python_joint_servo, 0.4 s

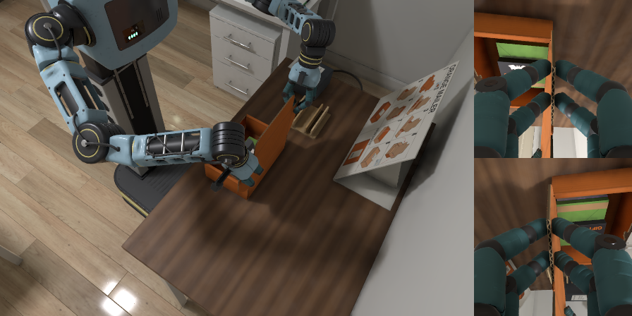R joints 61 24 -46 72 69 -98 -143, 572 -121 994, 0 31 -95, -100 2 0, 0, tips 19 -9 130, 19 5 131, -19 6 131, -19 -7 131. L joints 58 35 -48 86 73 -95 -131, 550 155 994, 6 -30 -95, 98 18 1, 0, tips 18 8 131, 19 -9 131, -19 -9 132, -19 8 131. Torso joints 744. Base. Camera 828 -501 1776, -32 43 -84, 79 62 1
right.servo_j([1.072, 0.411, -0.805, 1.262, 1.201, -1.710, -2.501])
right.gripper.move(0.000)
right.move_thumb(0.019, -0.009, 0.130)
right.move_index(0.019, 0.005, 0.131)
right.move_middle(-0.019, 0.006, 0.131)
right.move_ring(-0.019, -0.007, 0.131)
left.servo_j([1.016, 0.606, -0.835, 1.494, 1.272, -1.650, -2.287])
left.gripper.move(0.000)
left.move_thumb(0.018, 0.008, 0.131)
left.move_index(0.019, -0.009, 0.131)
left.move_middle(-0.019, -0.009, 0.132)
left.move_ring(-0.019, 0.008, 0.131)
torso.move(0.744)
base.move(0.000, 0.000, 0.000)

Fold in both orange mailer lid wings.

right.servo_j([0.983, 0.468, -0.772, 1.471, 1.117, -1.678, -2.075])
right.move_thumb(0.019, 0.002, 0.125)
right.move_index(0.019, -0.013, 0.121)
right.move_middle(-0.019, -0.011, 0.121)
right.move_ring(-0.019, 0.012, 0.120)
left.servo_j([0.947, 0.649, -0.813, 1.665, 1.174, -1.621, -1.857])
left.move_thumb(0.018, -0.008, 0.124)
left.move_index(0.019, 0.009, 0.122)
left.move_middle(-0.019, 0.014, 0.120)
left.move_ring(-0.019, -0.010, 0.122)
